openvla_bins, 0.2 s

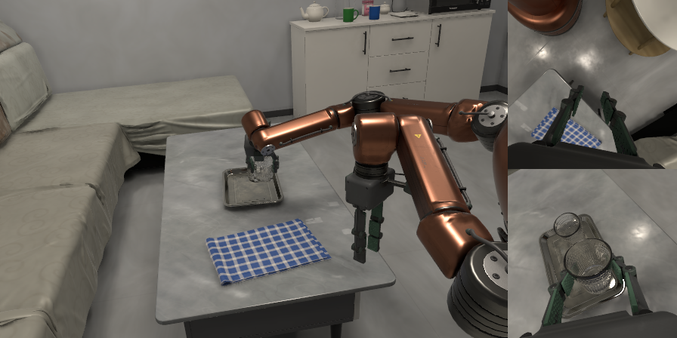R 36 -5 1546, 12 50 86, 99 -1 -13, 71. L 247 171 923, 7 90 43, -71 35 -61, 42. Camera 786, -7 -90 -43

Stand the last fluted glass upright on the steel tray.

112 133 139 160 97 115 108 128 128 128 128 128 128 78
